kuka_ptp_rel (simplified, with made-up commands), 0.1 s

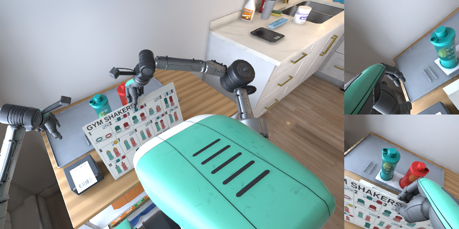R joints 129 37 -89 98 97 -83 72, 522 -46 271, -22 25 -94, 97 -5 -24, 0, tips 15 42 124, 23 54 125, 5 55 125, -10 43 56, -22 42 51. L joints 103 54 -59 100 70 -93 40, 582 241 269, 0 0 -100, -100 0 0, 44, tips 15 -17 124, 24 -77 125, 6 -76 125, -10 -40 66, -22 -39 60. Torso joints 168. Base. Camera 21 127 786, 53 -39 -75, -61 -79 -2

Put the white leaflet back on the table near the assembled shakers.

R: PTP_REL {A1 -1.05, A2 -1.32, A3 -0.04, A4 -3.09, A5 0.82, A6 -0.44, A7 -1.69}
R: GRIP(0.5)
L: GRIP(44.4)
